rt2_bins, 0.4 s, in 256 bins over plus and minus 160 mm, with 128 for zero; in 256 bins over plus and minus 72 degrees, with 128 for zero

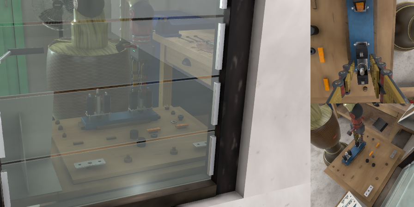R 482 41 125, 0 0 -100, -100 6 0, 33. Base. Camera 1772 -566 596, -84 43 -34, 45 89 2

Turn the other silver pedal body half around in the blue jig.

0 128 128 128 128 128 128 255 128 128 128
